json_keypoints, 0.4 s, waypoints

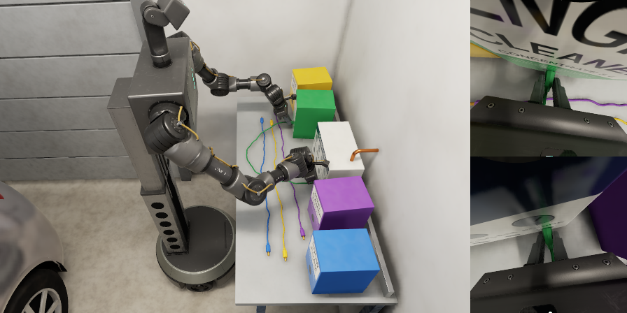R 646 -104 57, 46 -3 -89, -6 -100 0, 17. L 587 319 57, 45 -7 -89, -16 -99 0, 17. Base. Camera 277 -959 1234, 0 66 -75, 100 -5 -4
{"right": {"points": [591.2, -100.9, 164.1, 647.2, -85.5, 57.5, 645.0, -122.4, 57.4]}, "left": {"points": [533.4, 328.0, 164.1, 584.1, 301.2, 57.1, 589.8, 337.6, 57.1]}, "base": [0.0, 0.0, 0.000]}

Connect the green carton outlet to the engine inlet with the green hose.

{"right": {"points": [590.0, -101.7, 163.9, 646.8, -74.8, 57.4, 643.2, -134.7, 57.2]}, "left": {"points": [533.6, 327.8, 163.9, 582.6, 289.7, 56.9, 591.9, 348.8, 56.8]}, "base": [0.1, 0.0, 0.000]}
